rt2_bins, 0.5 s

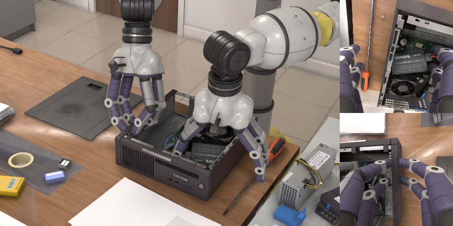R 1000 119 81, 30 22 -93, 11 -98 -19, 10, tips 29 -20 234, 29 16 232, -29 20 233, -29 -7 232. L 937 369 44, -7 -1 -100, 32 -95 -2, 202, tips 30 116 235, 29 -115 234, -29 -116 235, -29 116 235. Camera 1924 924 930, -67 -50 -55, -61 79 2

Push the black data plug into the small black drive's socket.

0 128 128 128 128 128 128 255 128 128 129 128 128 127 128 128 128 128 127 129 127 127 130 128 128 131 1 128 127 128 128 128 128 128 128 128 128 128 128
